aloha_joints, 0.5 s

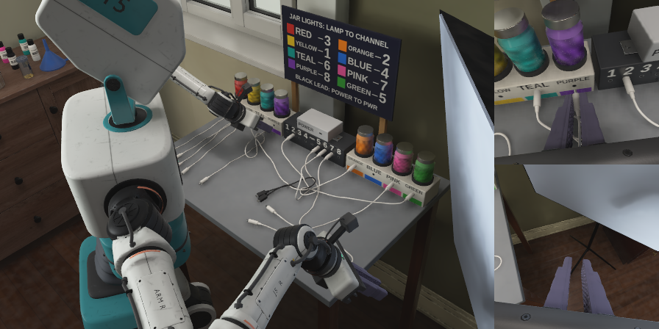R joints 108 88 -112 134 55 -60 -124, 471 -350 952, 65 0 -76, 0 -100 0, 17. L joints 86 80 -119 120 20 -59 -80, 482 456 824, 62 33 -71, 47 -88 0, 11. Torso joints 343. Base. Camera 120 -908 1801, 16 77 -62, 96 -27 -9
[1.496, 1.393, -2.069, 2.092, 0.348, -1.030, -1.403, 0.08, 1.878, 1.535, -1.955, 2.334, 0.962, -1.049, -2.169, 0.13, 0.343, 0.000, 0.000, 0.000]

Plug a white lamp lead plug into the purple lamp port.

[1.503, 1.382, -2.059, 2.045, 0.370, -0.998, -1.438, 0.00, 1.878, 1.533, -1.955, 2.333, 0.962, -1.050, -2.168, 0.13, 0.343, 0.000, 0.000, 0.000]
